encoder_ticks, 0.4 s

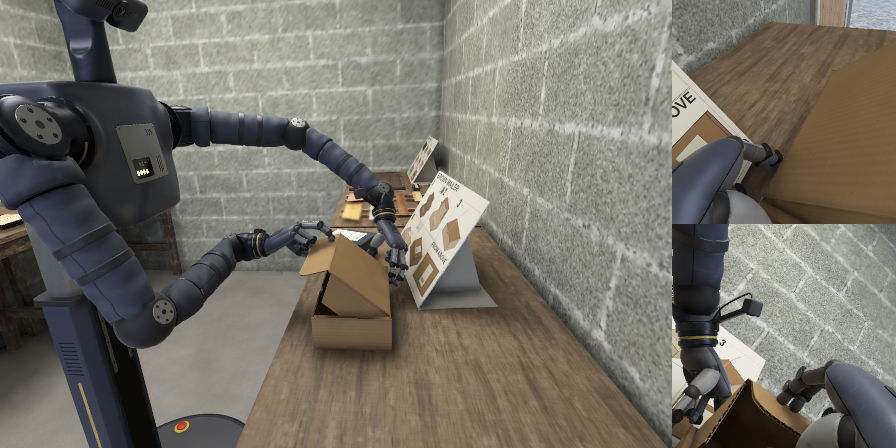R joints 24 3 -83 95 -72 -85 87, 469 92 147, 86 -2 -51, 51 -2 86, 42, tips 16 28 124, 23 83 125, 6 85 124, -10 41 65, -21 39 58. L joints 84 26 -126 54 -17 45 133, 604 138 67, -39 -27 -88, -69 72 9, 96, tips 15 12 123, 24 -102 125, 6 -106 125, -10 -40 66, -21 -39 60. Torso joints 771. Base. Camera 591 -717 475, -10 95 -31, 99 9 -4
2322,2085,1108,3126,1233,1078,3033,42,16,28,124,23,83,125,6,85,124,-10,41,65,-21,39,58,3005,2347,609,2657,1854,2561,3557,96,15,12,123,24,-102,125,6,-106,125,-10,-40,66,-21,-39,60,771,0,0,2048

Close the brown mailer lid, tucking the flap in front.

2331,2039,1212,3299,1457,1008,2775,51,15,13,124,24,79,126,7,79,125,-10,41,66,-21,39,59,3005,2349,610,2661,1854,2567,3552,96,15,12,123,25,-96,126,6,-106,125,-10,-40,66,-21,-39,60,770,0,0,2048
